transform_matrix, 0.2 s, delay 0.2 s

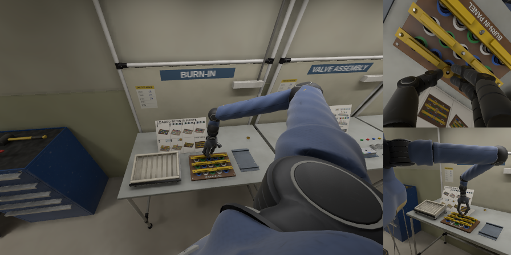R 560 -556 80, -1 0 -100, -10 99 0, 16, tips 0 -20 177, 15 18 178, -15 18 178. Base. Camera 123 -61 888, 62 -45 -64, -59 -81 0
matrix: -0.994 -0.105 -0.006 0.560 -0.105 0.995 0.001 -0.556 0.006 0.002 -1.000 0.080; gripper: 0.016; thumb: 0.000 -0.020 0.177; index: 0.015 0.018 0.178; middle: -0.015 0.018 0.178
base: 0.000 0.000 0.000

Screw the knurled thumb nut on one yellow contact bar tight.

matrix: -0.779 0.627 -0.004 0.558 0.627 0.779 0.004 -0.554 0.005 0.001 -1.000 0.077; gripper: 0.014; thumb: 0.000 -0.019 0.177; middle: -0.015 0.017 0.178
